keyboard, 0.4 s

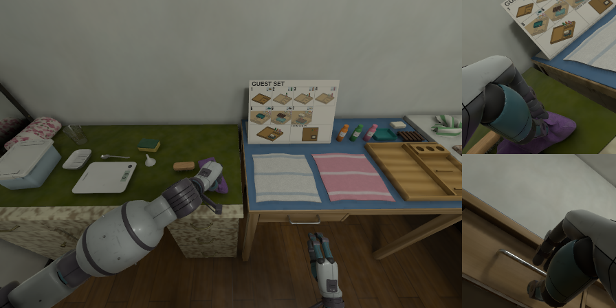R 311 737 249, -1 24 97, 0 -97 24, 26, tips 21 35 153, 30 81 154, 5 81 154. L -57 602 429, 10 94 33, -28 34 -90, 0, tips 20 -43 154, 29 -63 155, 6 -65 155. Base. Head 0 46. Camera 1394, 0 72 70, 100 0 0

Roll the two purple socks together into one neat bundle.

L> a5 f19 s40 i4 e3 l2
